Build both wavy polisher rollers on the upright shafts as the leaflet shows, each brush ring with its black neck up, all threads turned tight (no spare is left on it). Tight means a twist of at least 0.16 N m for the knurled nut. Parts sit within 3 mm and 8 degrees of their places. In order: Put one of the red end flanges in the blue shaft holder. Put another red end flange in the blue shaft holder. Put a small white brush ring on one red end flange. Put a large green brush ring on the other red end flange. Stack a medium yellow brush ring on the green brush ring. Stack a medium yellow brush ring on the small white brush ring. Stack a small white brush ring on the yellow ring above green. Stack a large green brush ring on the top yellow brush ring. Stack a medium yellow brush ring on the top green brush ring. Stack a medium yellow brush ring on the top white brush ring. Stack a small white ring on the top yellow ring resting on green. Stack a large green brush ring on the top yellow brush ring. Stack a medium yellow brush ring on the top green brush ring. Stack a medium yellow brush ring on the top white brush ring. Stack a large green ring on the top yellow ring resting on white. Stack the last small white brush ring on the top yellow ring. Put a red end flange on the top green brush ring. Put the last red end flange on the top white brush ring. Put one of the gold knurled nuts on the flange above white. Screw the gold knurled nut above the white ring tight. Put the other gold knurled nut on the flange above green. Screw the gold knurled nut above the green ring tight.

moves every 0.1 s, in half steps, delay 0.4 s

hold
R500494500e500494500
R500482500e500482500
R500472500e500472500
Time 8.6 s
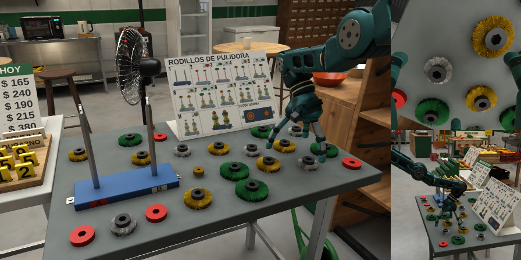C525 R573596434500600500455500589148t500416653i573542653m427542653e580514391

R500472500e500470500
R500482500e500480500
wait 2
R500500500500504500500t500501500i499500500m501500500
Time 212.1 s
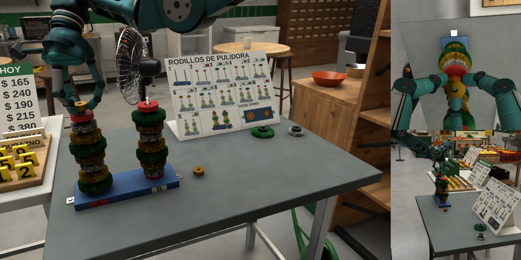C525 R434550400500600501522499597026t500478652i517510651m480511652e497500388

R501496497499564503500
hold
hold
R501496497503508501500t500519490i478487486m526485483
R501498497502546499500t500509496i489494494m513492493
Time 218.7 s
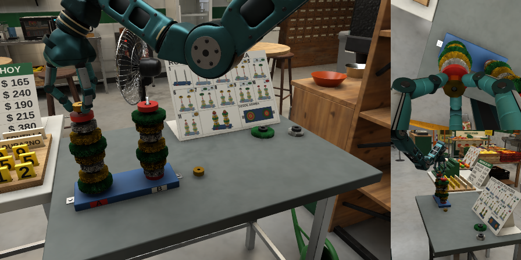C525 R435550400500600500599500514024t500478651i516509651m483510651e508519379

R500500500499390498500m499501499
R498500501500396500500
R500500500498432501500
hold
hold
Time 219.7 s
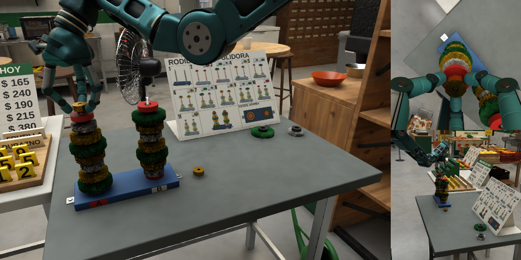C525 R434550400500600500577500563031t500475652i520512651m479512651e505513384

R499500503500402500500t500505498i494496498m505497498
R500500500500472500500t500513494i483490492m516491492
R500500500499554498500t500521489i473485484m525485484
R503498501500600500500t500522488i475486484m528484481
R502498499500612500500t500520490i479488488m524486485
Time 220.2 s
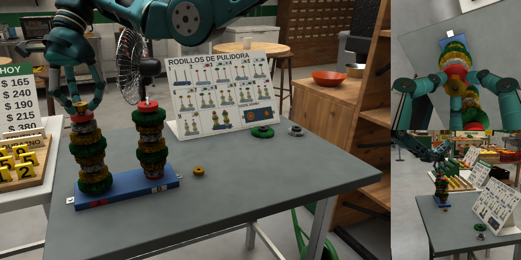C525 R434550400500600500535500594032t500477653i523513653m480512653e499504387

R502498499500614500500t500522489i477487486m526485483
R500498500501610502500
R499496498501574502500
R499496498501530502500
Rt500521489i479488487m524485484
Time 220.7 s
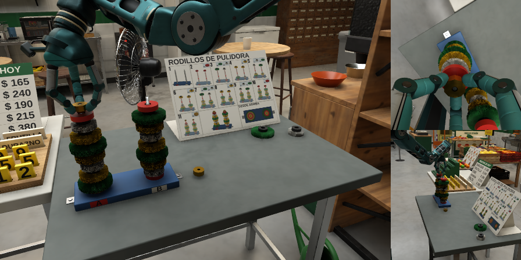C525 R435550400501600500569499573024t500479652i517510650m482510651e503511385

Rm524485484
R497496499500502500500t500519490i480489488m522486486
R497498499500538500500t500508497i491495496m510494495
R499498498500578500500t500499500i500500501m500500501
R497498499500566500500i501501500m499500500
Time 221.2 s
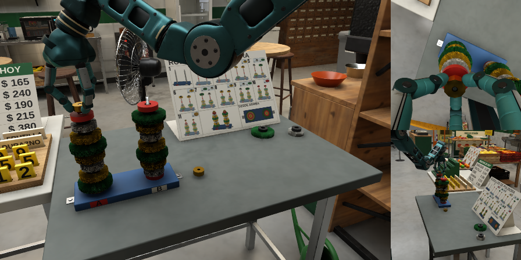C525 R435550400500600500597500526024t500479652i517510651m482510651e508518380

R497498499500526500500t500498500i501501500m499501500
R497500499502468499500t500498500i501501499m499501499
R500502500502418499500t500497500i502501499m498501499
R501502502500394500500
R501500502498392501500
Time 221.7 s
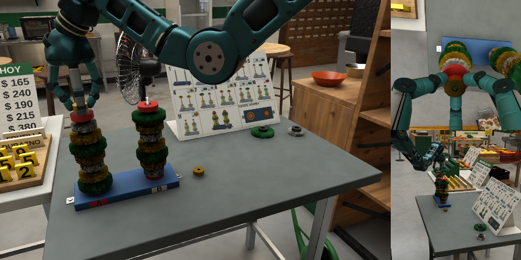C525 R435550400500600499599500488028t500477652i518511652m480511653e508520376

R500500500498426501500t500499500i502501501
R500498500498468501500t500498500i502501501m499501501
Ri502501501m498501501
Ri502501501
R500500500
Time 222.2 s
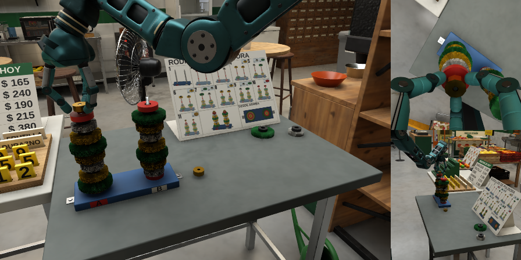C525 R435550400500600500585500552033t500474652i521512651m478513651e506515382

hold
R498500501500484500500t500504500i497498500m504498500
R500500500502442499500i496498500
R501500502502406499500t500504500m504498500
R499500503500394500500t500505500i496498500m504498500
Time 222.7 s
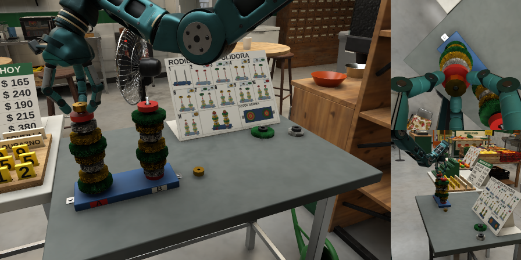C525 R435550400500600500577501564038t500472652i523513652m476514652e505513384

R498500501497418499500t500501499i499499499m502499499
R500498500500498500500t500509496i490494495m511494494
R500498500500572500500t500516492i480489488m522488487
R502500499500606500500t500519491i478487487m525486485
R502498499500612500500t500521490i477487486m526485484
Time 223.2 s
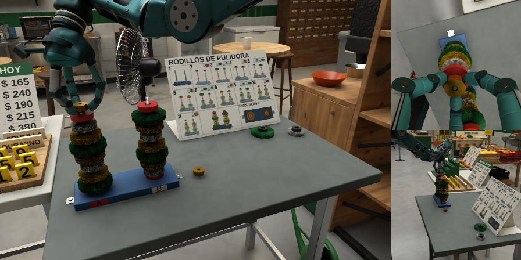C525 R434550400500600501529499596030t500476653i520511652m480512653e498502388

R501498497501612502500t500522489i477487485m526485483
R499498498501602502500
R498498496501562502500
hold
R497498499500502500500
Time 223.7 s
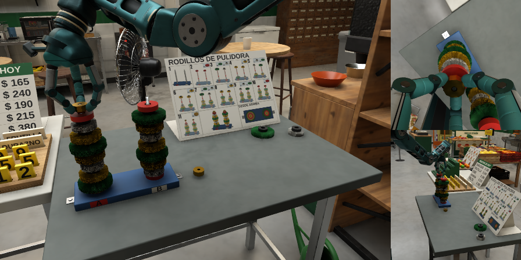C525 R435550400501600500573499568024t500478652i516509650m482510651e504512384

hold
R497498499500510500500t500515493i483490490m519489489
R497498499500550500500t500505499i495497498m506497498
R497498499500578500500t500499500i501500500m499500500
R496498497500556500500t500499500i501501500
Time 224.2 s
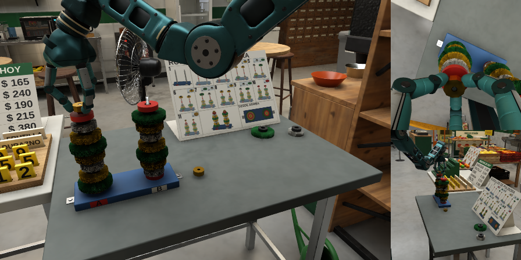C525 R435551400500600500597500526024t500478651i516509650m482510651e508518380

R497500499502510499500t500498499i501501499m499501499
R497500499501452497500t500498499i501501499m499501499
R498500501501408497500t500498500
R499500503500390500500
R501500502498398501500
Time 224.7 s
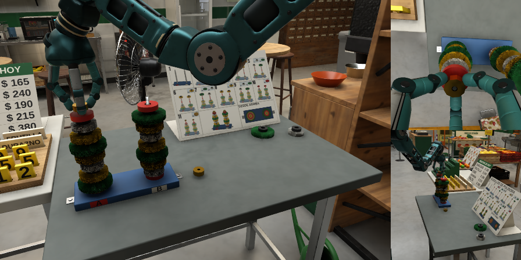C525 R435550400499600500599501487028t500477652i518510651m480512652e508520376

R500500500498438501500m499500500
hold
R502500499
hold
R500500500500490500500t500502501i501501502m501500501
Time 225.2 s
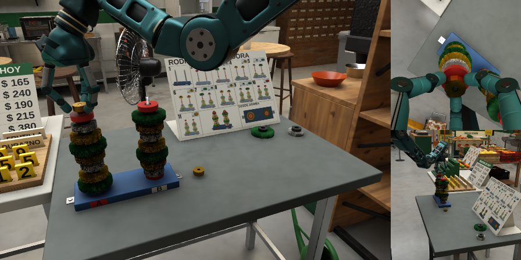C525 R434550400500600501583500556032t500474652i519511650m478512651e505515383

R500500500500450500500t500503501i500500502m502499501
R501500502499410498500t500504501i499499502
R499500503499394498500t500505500i497498501m503498501
R498500501500408500500t500501499i499500500m501499500
R502500499500482500500t500508496i492496496m508495496
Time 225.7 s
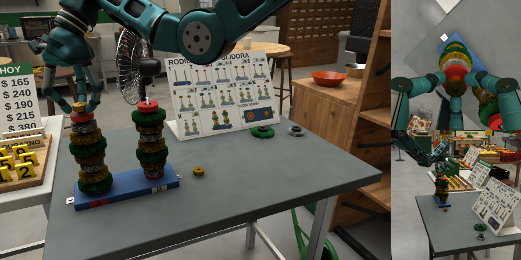C525 R434550400500600500577500564032t500474652i519511650m478513651e504513384

R503498501500560500500t500516493i483490490m519489489
R503500501500602500500t500516493i482489489m521488488
R501498502500612500500t500517492i481489489m521488488
R500498500501614502500t500519491i478488487m524487486
R500498500501608502500t500521489i476486484m526485483
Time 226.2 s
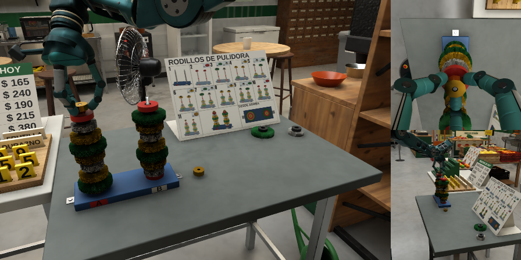C525 R434550400500600500520500598028t500477652i518510652m479512653e497500388

R500496500501570502500t500522488i475486483m528484482
R500496500501528502500
Rt500522489
hold
R500496500500504500500t500518491i479488487m523487486
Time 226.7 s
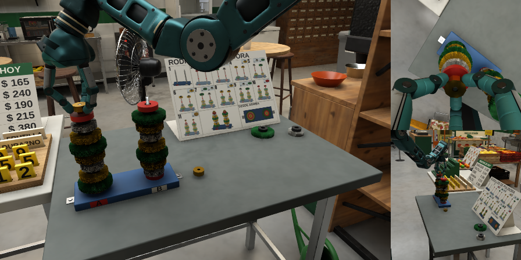C525 R435551400500600500593500538024t500479652i516509651m481511652e507517381

R500496500500540500500t500507497i492495496m509495496
R500496500500578500500t500499500i501500500m499500500
R500496500500564500500t500499500
R500498500500520500500t500498500i501501500m499501500
R500500500502462499500t500498500i501501500m499501500
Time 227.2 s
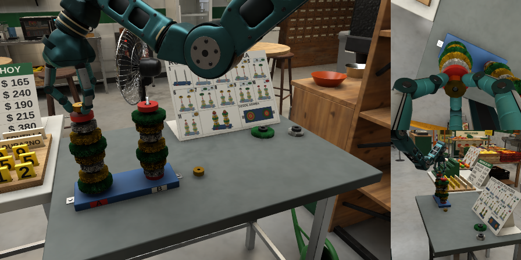C525 R435551400500600500597500525024t500479652i516510651m481511652e508518380

R500502500502416499500t500497499i502501499m498501499
R501502502500392500500
R501500502498392501500t500499500
R500500500498430501500t500499500i502501500m499501500
R499500498498474501500t500499501i503501501m499501501
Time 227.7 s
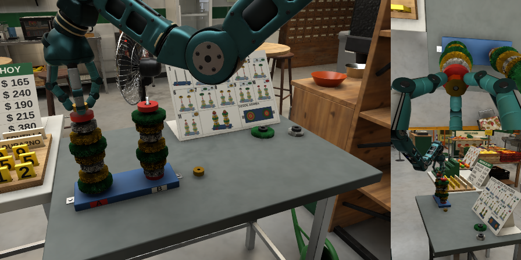C525 R434550400500600500600500498030t500476652i519511652m479512652e508520377

R499500498499496498500
Rt500499501i502501501
R500498500500500500500
R501500502500494500500t500502500i500500501m501499500
R501500502500458500500t500505500i497498500m504498500
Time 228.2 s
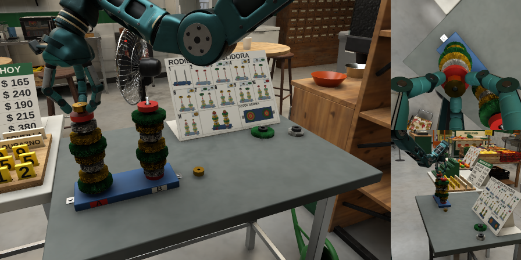C525 R434550400499600500577500563035t500474652i522512651m477513652e505514384

R500500500500416500500t500505500i496498500
R500500500500396500500t500505500i496498500m504498500
R498500501500400500500t500501500i496498500m504498500
R500500500499466498500t500503499i498499499m502499499
R503498501500548500500t500511495i489494494m512493494
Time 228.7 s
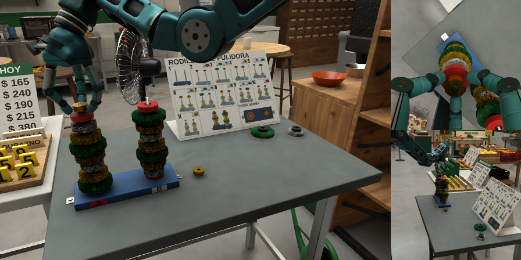C525 R435550400500600500569500573035t500475652i523513652m477513652e503511385

R503500501500596500500t500518491i481489488m521488487
R503498501498610501500t500519491i480488488m522487487
R503498501500614500500t500520490i478487487m524486486
R502498499501612502500t500522489i476486485m526485483
R502496499501580502500m527485483
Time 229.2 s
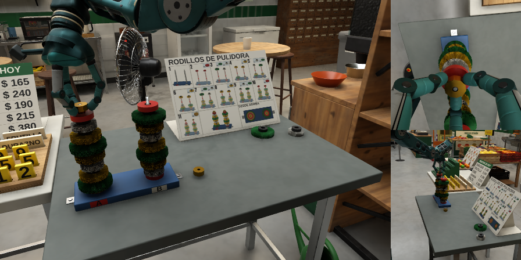C525 R434550400500600501532499595027t500478653i518510651m481511652e499503387

R501496497501536502500
hold
hold
hold
hold
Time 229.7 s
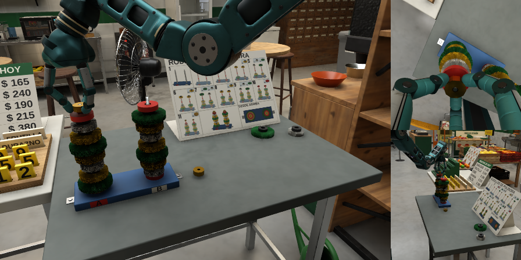C525 R434551400500600500595500530024t500480652i516509651m482511651e507518381

hold
R500494496
hold
R502494495
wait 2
R502494495500548500500t500513494i485491492m517490491
